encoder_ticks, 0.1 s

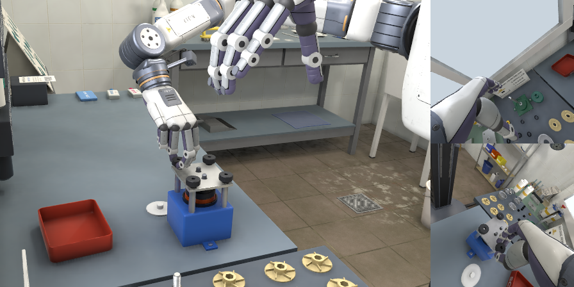R joints 98 47 -112 79 -43 70 90, 547 -227 140, 0 0 -100, -30 95 0, 17, tips 16 32 124, 24 63 125, 6 65 125, -10 40 64, -21 39 57. L joints 103 35 -73 101 71 -96 62, 572 116 391, 0 0 -100, -100 0 0, 96, tips 15 12 123, 21 -106 124, 4 -106 125, -13 -107 122, -28 -104 102. Torso joints 741. Base. Camera 819 528 505, -39 -84 -38, -92 39 6
3160,2582,769,2947,1563,2847,3077,17,16,32,124,24,63,125,6,65,125,-10,40,64,-21,39,57,3218,2443,1222,3193,2857,951,2752,96,15,12,123,21,-106,124,4,-106,125,-13,-107,122,-28,-104,102,741,0,0,2048

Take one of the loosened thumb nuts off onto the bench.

3131,2476,795,2822,1537,3071,2806,2,17,51,117,22,50,122,6,54,121,-10,40,61,-21,39,56,3219,2443,1222,3194,2858,950,2753,96,15,12,123,21,-106,124,4,-106,125,-13,-107,122,-28,-104,102,741,0,0,2048
